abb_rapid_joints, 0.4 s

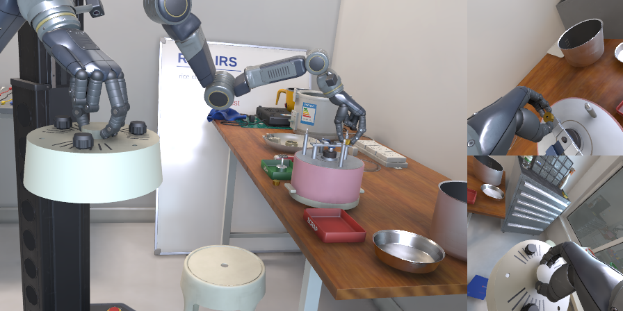R joints 69 42 -54 127 46 -103 12, 408 -268 306, 0 0 -100, 99 15 0, 32, tips 14 23 124, 24 69 125, 6 71 125, -10 43 56, -22 42 51. L joints 68 43 -45 79 23 -73 13, 510 527 187, 0 0 -100, -84 -54 0, 14, tips 14 -32 124, 24 -62 125, 6 -61 125, -10 -41 57, -21 -41 52. Torso joints 638. Base. Camera 927 -674 460, -53 80 -28, 81 58 9
T_ROB_R: MoveAbsJ [68.8,42.4,-54.1,126.6,46.1,-103.4,11.8], vmax, fine, tool0;
T_ROB_R: g_MoveTo 31.8;
T_ROB_R: Set_thumb [14.2,23.3,124.2];
T_ROB_R: Set_index [23.7,69.4,125.1];
T_ROB_R: Set_middle [5.9,70.9,125.2];
T_ROB_R: Set_ring [-10.0,43.0,55.7];
T_ROB_R: Set_little [-21.8,41.6,50.9];
T_ROB_L: MoveAbsJ [67.8,42.7,-45.3,79.5,23.0,-73.3,12.7], vmax, fine, tool0;
T_ROB_L: g_MoveTo 14.4;
T_ROB_L: Set_thumb [14.2,-32.0,123.9];
T_ROB_L: Set_index [24.4,-61.9,125.5];
T_ROB_L: Set_middle [5.9,-60.9,125.0];
T_ROB_L: Set_ring [-9.5,-41.1,57.2];
T_ROB_L: Set_little [-21.5,-40.7,51.6];
Set_torso [638.3];
Set_base [0.0,0.0,0.0];

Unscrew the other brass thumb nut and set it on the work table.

T_ROB_R: MoveAbsJ [68.7,42.6,-53.9,126.7,46.3,-103.5,11.9], vmax, fine, tool0;
T_ROB_R: g_MoveTo 16.6;
T_ROB_R: Set_thumb [16.9,50.4,116.1];
T_ROB_R: Set_index [21.8,55.6,121.2];
T_ROB_R: Set_middle [6.1,57.6,120.5];
T_ROB_R: Set_ring [-10.4,42.6,55.7];
T_ROB_R: Set_little [-21.1,40.7,51.6];
T_ROB_L: MoveAbsJ [55.8,43.3,-42.8,77.0,-1.2,-87.3,53.2], vmax, fine, tool0;
T_ROB_L: g_MoveTo 0.5;
T_ROB_L: Set_thumb [16.3,-44.0,120.7];
T_ROB_L: Set_index [23.0,-54.5,123.3];
T_ROB_L: Set_middle [5.4,-54.7,122.3];
T_ROB_L: Set_ring [-10.5,-42.1,56.5];
T_ROB_L: Set_little [-21.4,-41.5,51.0];
Set_base [-0.1,0.0,0.0];
